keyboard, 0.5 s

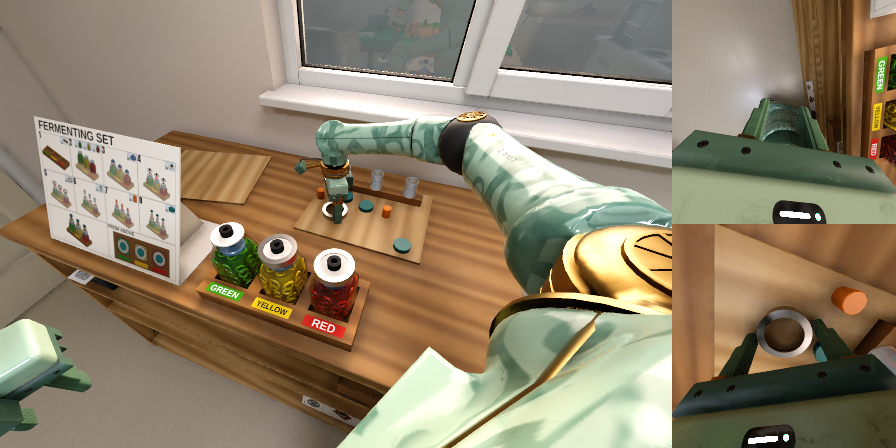R -3 497 555, 0 100 -1, -17 1 98, 79. L -321 352 70, -12 98 12, 71 0 71, 40. Base. Head -40 45. Camera 520, 0 71 71, 100 0 0

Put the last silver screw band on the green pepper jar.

R> a8 r29 s8 q6 x22
